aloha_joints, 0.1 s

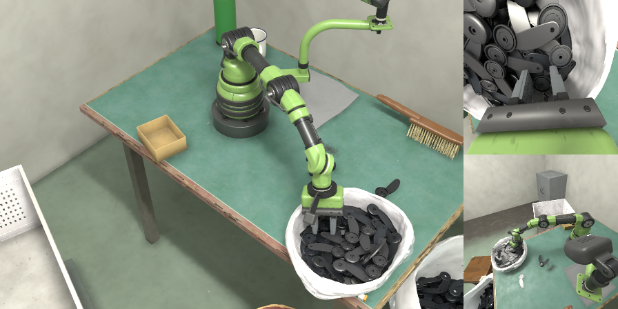R joints -23 80 40 -16 51 -156, 460 187 49, 28 8 -96, -21 -97 -14, 32. Camera 1303 -21 1165, -70 -1 -71, 3 100 -4
[-0.398, 1.396, 0.691, -0.281, 0.891, -2.715, 0.34]

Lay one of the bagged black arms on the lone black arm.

[-0.396, 1.306, 0.759, -0.286, 0.915, -2.725, 0.24]
